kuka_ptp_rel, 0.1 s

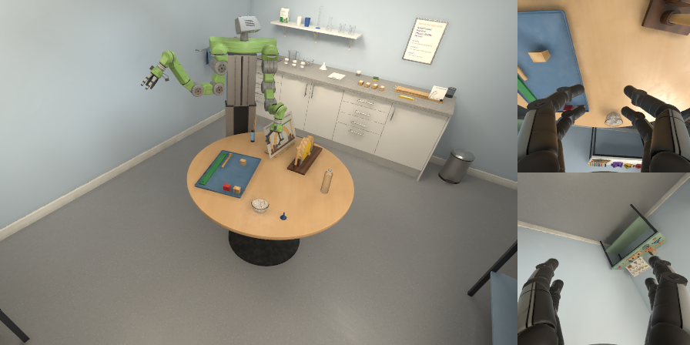R joints 70 8 74 70 129 137 68, 267 -713 564, 24 -66 -71, 94 -3 34, 126, tips 18 -74 147, 18 74 147, -18 74 147, -18 -74 147. L joints 0 2 43 71 52 -122 -76, 596 154 249, 29 -18 -94, 51 86 0, 57, tips 18 36 147, 18 -36 146, -18 -37 147, -18 36 147. Torso joints 809. Base. Camera 2306 -318 1332, -77 17 -61, 17 98 6

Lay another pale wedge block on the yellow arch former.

L: PTP_REL {A1 -3.10, A2 0.85, A3 -0.89, A4 -1.50, A5 -2.06, A6 1.11, A7 1.88}
L: GRIP(57.5)
